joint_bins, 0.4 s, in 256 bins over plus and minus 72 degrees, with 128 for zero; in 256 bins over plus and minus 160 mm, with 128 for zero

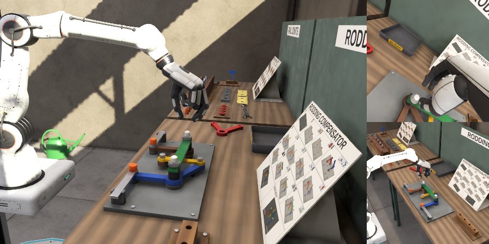R joints -14 6 93 -28 54 8, 665 135 1028, -1 0 -100, 100 -4 -1, 31, tips 21 40 177, 34 93 178, 9 93 178, -14 57 94, -30 56 84. Torso joints 378. Base. Camera 795 -900 1341, -13 94 -31, 99 15 2

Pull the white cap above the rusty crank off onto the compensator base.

128 128 131 128 125 130 59 128 128 128 128 128 128 128 128 128 128 128 128 128 128 128 128 128 128 128
